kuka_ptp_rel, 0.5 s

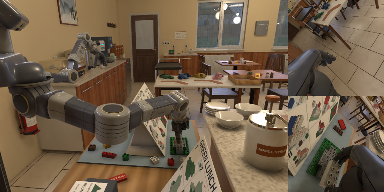R joints 57 83 -90 62 104 -56 -47, 611 -357 105, 6 -9 -99, 73 68 -1, 57, tips 15 11 124, 24 83 125, 7 83 125, -10 42 56, -22 42 51. L joints 28 87 2 51 4 -101 -7, 620 469 357, 0 0 -100, -94 -34 0, 96, tips 15 12 123, 21 -106 124, 4 -106 125, -13 -107 122, -28 -104 102. Torso joints 547. Base. Camera 15 -914 548, 56 77 -29, 80 -60 -3

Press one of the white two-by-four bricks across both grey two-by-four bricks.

R: PTP_REL {A1 -13.99, A2 -3.55, A3 2.60, A4 -19.06, A5 2.67, A6 0.21, A7 -10.55}
R: GRIP(42.8)
R: SET_thumb({thumb_x 1.2, thumb_y 0.3, thumb_z -0.8})
R: SET_ring({ring_x 0.4, ring_y 1.1, ring_z -1.2})
L: PTP_REL {A1 0.02, A2 -0.13, A3 0.02, A4 0.34, A5 0.01, A6 -0.17, A7 -0.01}
